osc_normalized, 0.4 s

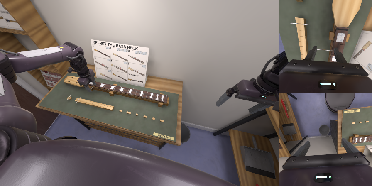R 421 -291 304, 0 0 -100, 0 100 0, 110. L 492 474 86, -1 0 -100, 100 2 -1, 59. Base. Head 16 54. Camera 126 21 679, 56 16 -82, 27 -96 0

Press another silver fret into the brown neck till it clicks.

[0.000, -0.003, -0.001, 0.000, 0.000, 0.000, -1.00, 0.255, -0.143, -0.020, 0.000, 0.000, 0.000, 0.10, 0.000, 0.000, 0.000, 0.000, 0.000]
